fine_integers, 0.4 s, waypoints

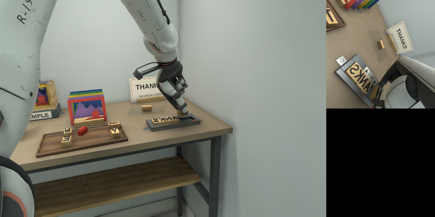R 735 -251 861, 0 -47 -88, 95 28 -15, 19, tips 21 38 176, 21 94 178, 9 64 89, -14 61 80, -31 59 72. Camera -68 -178 1125, 95 -1 -31, -2 -100 -4
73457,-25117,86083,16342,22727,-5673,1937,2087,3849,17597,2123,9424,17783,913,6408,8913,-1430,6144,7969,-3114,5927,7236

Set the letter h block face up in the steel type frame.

73449,-24845,84609,16382,22678,-5403,408,2162,5224,17247,2314,8056,17458,913,6411,8906,-1452,6184,7950,-3049,5919,7228
